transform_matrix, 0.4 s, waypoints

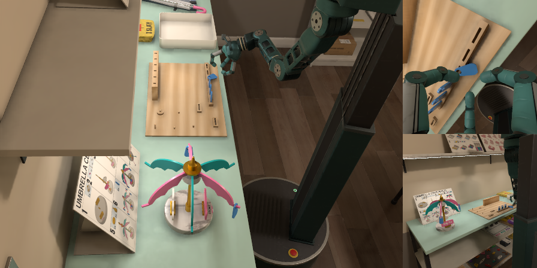R 442 -322 63, 44 13 -89, -87 -20 -46, 42, tips 0 -29 137, 25 14 136, -25 15 136. Base. Camera 316 1183 1183, 8 -69 -72, -98 -19 7
matrix: 0.236 -0.866 0.440 0.442 -0.971 -0.200 0.128 -0.322 -0.023 -0.458 -0.889 0.063; gripper: 0.042; thumb: 0.000 -0.029 0.137; index: 0.025 0.014 0.136; middle: -0.025 0.015 0.136
base: 0.000 0.000 0.000

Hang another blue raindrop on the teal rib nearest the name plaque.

matrix: 0.228 -0.875 0.427 0.466 -0.973 -0.190 0.130 -0.315 -0.032 -0.445 -0.895 0.015; thumb: 0.000 -0.030 0.137; index: 0.026 0.014 0.136; middle: -0.026 0.014 0.136
